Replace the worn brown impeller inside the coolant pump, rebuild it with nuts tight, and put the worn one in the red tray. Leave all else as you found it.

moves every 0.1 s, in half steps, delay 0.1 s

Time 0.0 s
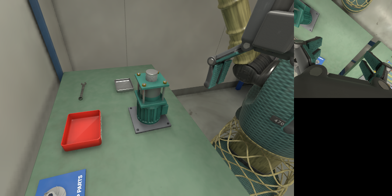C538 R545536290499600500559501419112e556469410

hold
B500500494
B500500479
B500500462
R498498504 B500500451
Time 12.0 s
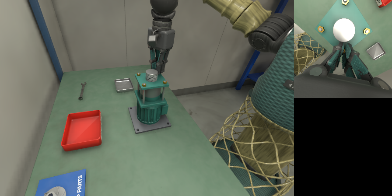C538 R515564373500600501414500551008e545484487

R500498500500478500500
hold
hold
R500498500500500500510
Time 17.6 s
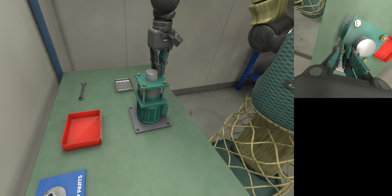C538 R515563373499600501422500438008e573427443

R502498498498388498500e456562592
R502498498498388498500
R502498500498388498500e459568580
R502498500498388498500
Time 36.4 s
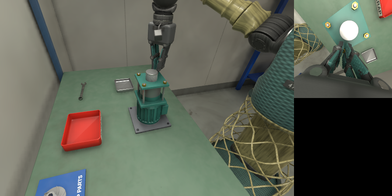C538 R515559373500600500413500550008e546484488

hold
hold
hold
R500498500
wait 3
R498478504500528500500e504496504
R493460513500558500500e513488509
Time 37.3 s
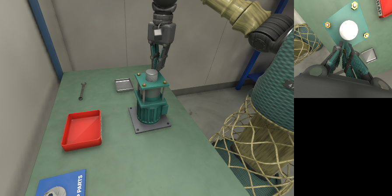C538 R514558373500600500418500557008e546484488

R481464534500584500500e524492524
R469484557502604500500e529504538
R460508572502612500500e530516546
R458530574500612500500e526528546
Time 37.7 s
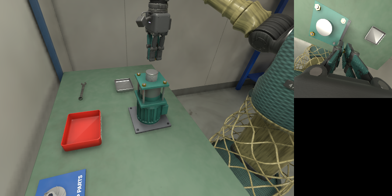C538 R508554384500600500476500597008e552485496

R461554565502612500500e517534539
R469574557502614500500
R474592546502612502500
R479602538502608502500e499530514
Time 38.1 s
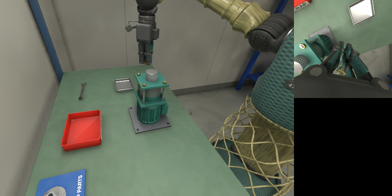C538 R501569397501600500556499583008e555492503

R486606525502606502500e493528507
R491606517500604502500e488522497
R495604510500600502500e485506487
R499600506500598500500e479482470
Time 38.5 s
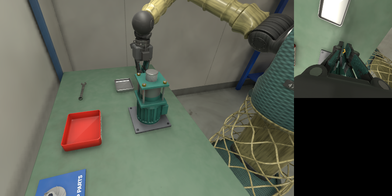C538 R498592402500600501598500520008e552496502

R498592502500590500500e475484466
R500584500500576502500e473500470
R502572502500552502500e478510480
R502552500500526500500e483512487
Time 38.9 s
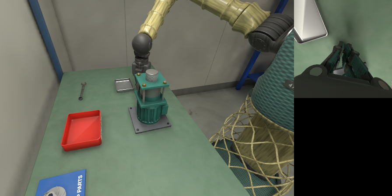C538 R498611402500600501594500465008e547494495

R500532500e489510493
R500512498
hold
hold
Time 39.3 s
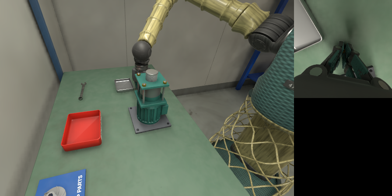C538 R498615402500600501593500462008e545496494

R502502500500500500510
hold
hold
hold
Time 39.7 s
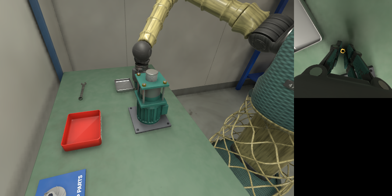C538 R498615402500600501592500462018e546496494

R500498500
R500474500500506500500
R500444498500520500500
R502408496500548500500e528472518
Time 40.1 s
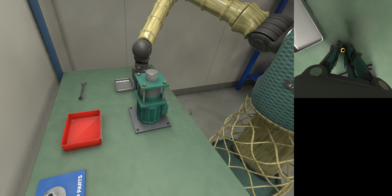C538 R498609402500600500590500456018e548494495

R501384494500576500500e534462517
R499374488500592500500e533448507
R500372482502596500500e528438494
R499372470502596500500e522428478
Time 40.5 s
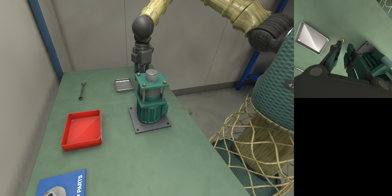C538 R498584400499600500546500411018e555484498

R499376460502594500500e519418462
R498390448500596498500e513412445
R499406436500596498500e508410429
R495430422500594500500e499412412
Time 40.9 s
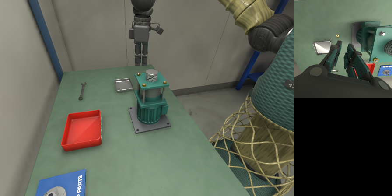C538 R497560390500600500477500403018e558465487

R496450410500594500500e495416398
R496476408500594500500e491426390
R497498416500592500500e491440392
R497526440500582500500e490458410
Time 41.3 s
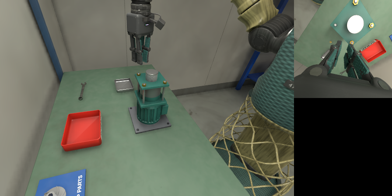C538 R496554371500600501420501440018e556449464

R499548468498566500500e491478437
R499550490498540500500e489494465
R502540498e489506485
R502524498e492506497
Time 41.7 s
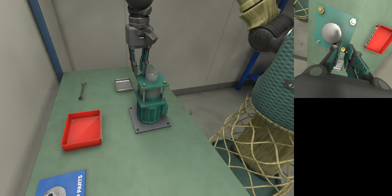C538 R496563367500600501405500469018e554446454

Re496504502
hold
hold
R502502500500500500482
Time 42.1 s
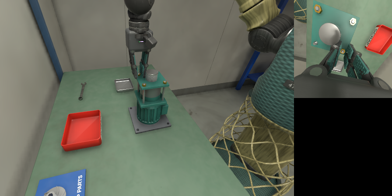C538 R496564367500600501405500469018e554447454

hold
hold
hold
R502500498500494500500
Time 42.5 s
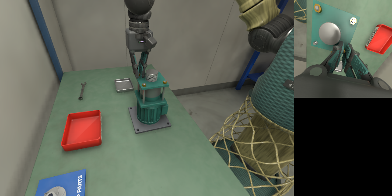C538 R496564367500600501405500469008e554447454

R504500498500456500500e488522523
R504500498500412500500
R502500498500388498500e472556549
R502500498500384498500
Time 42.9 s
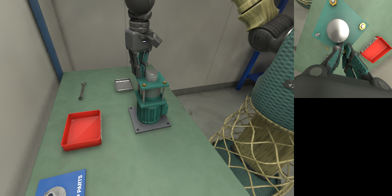C538 R496564367500600501433501426008e550453460

R502498498498386498500e475556542
R502498498498388498500e477554540
R502498498498388498500
R502498498498388498500e482546530
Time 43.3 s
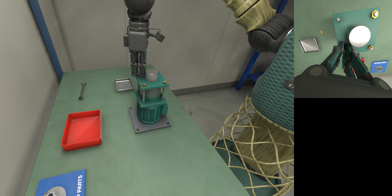C538 R496564367500600501510501400008e546463467

R502498498498390500500e482546530
R502498498498390498500
R502496498498388498500e486540521
R502496498498390500500
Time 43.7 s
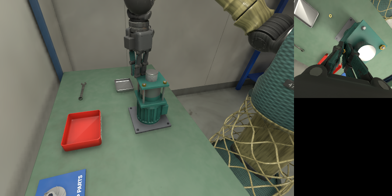C538 R496564367500600501579501438008e542472472

R502496498498390500500e490538519
R502496498498392500500
R502496498498394500500e489534513
R502496498498394498500
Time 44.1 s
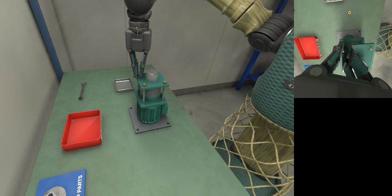C538 R496564367500600501599500512008e540479475

R502496498498394498500e491528511
R502496498498394500500
R502496498498394500500e493526511
R502496498498394500500
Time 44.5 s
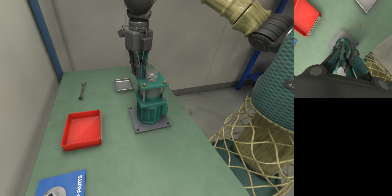C538 R496564367500600501562499578008e538484477

R502496498498394500500e495526508
R502496498498394500500
R502496498498396498500e495522508
R502496498498396498500
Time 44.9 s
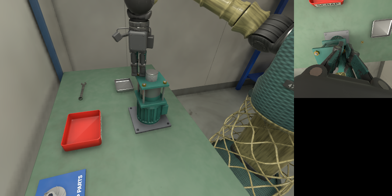C538 R496564367500600501490499599008e537488478

R502496498498394500500e495522506
R502496498498392500500
R502496498498394500500e494522504
R502496498500404500500
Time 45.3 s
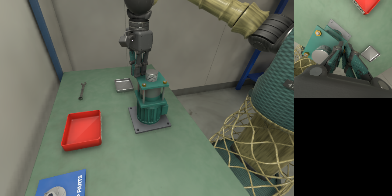C538 R496564367500600501423499564008e536492479

R502496498500442500500
R502496498498480500500
hold
hold
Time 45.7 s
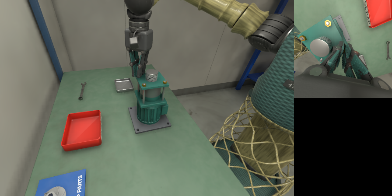C538 R496564367500600501410500543008e536493479

R502496498500498500510
R502496498500498500508
hold
hold
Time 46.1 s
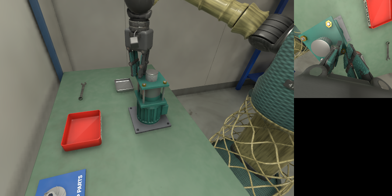C538 R496563366500600501409500542016e536493479

R500500500500510500500
R502500500500548500500
R502500500500586500500e504492500
R502498500500602500500
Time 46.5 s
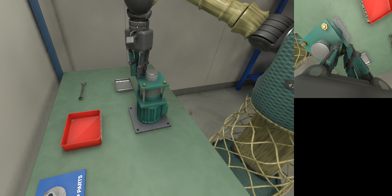C538 R496563367500600501428500570016e536492479

R500500500500606500500e504486498
R500498500500606502500
R502500500502606502500e506482496
R502500500502606500500
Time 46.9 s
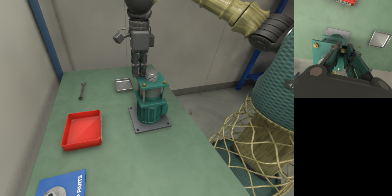C538 R496564367500600501499499600016e538488478

R500500500500608500500e506482496
R500498498500606500500
R502498498500606500500e505478494
R502498498500606500500
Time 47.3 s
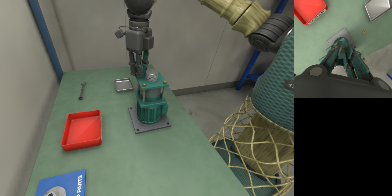C538 R496564367500600501571499571016e539484477

R500500500500608500500e507478493
R500500500502606500500
R502500498502606500500e509474489
R502498498502606502500
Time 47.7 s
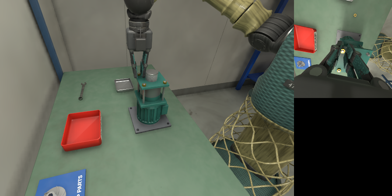C538 R496564367500600501600500499016e541478475

R502498500500606500500e509474489
R500498500500606500500
R500500500500606500500e511470485
R502498498502606500500e511470485
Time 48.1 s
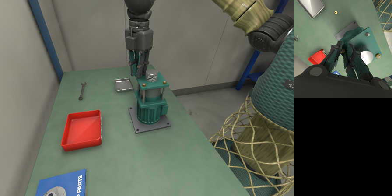C538 R496564367500600500570500428016e543471472

R502498498502608500500
R500498498500610502500e514460479
R500500500500610502500
R502500500500610500500e518458474
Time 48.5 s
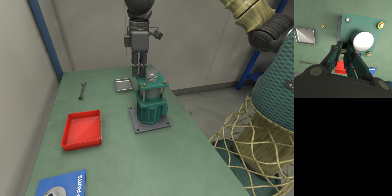C538 R496564367500600501495501400016e546463468

R502498500500612500500e520456470
R502498498502612500500e521454464
R500498498502602500500
R500500498500564500500
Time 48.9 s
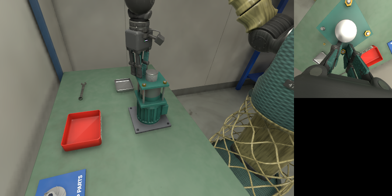C538 R496564367500600501424501435016e551453460

R500498500500524500500
hold
hold
R502498498500498500484
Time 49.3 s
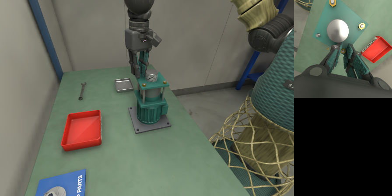C538 R496564367501600501418501443016e551451459

R502498498
hold
R502500498500500500500
R502500498500492500500e497508508
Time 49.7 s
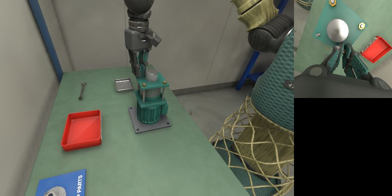C538 R496563367500600501418501443008e551451459

R502500498500454500500e488526523
R502500498500412500500
R502500498498392500500e477548538
R502500498498388500500e477554540
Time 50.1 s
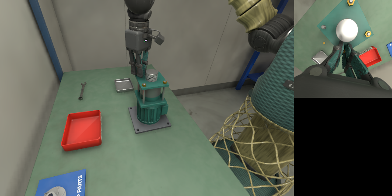C538 R496563367500600501459501409008e548458464

R502500498498388498500
R502500498500388498500e480548530
R502500498500388500500
R502500498498390500500e484542523
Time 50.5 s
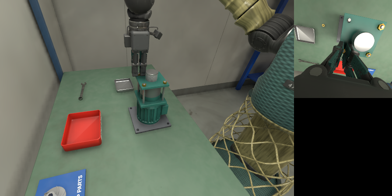C538 R496563367500600501539501408008e544468470

R502500498498392498500
R502500498500394498500e488536519
R502500498500392500500
R502500498498394500500e489534515
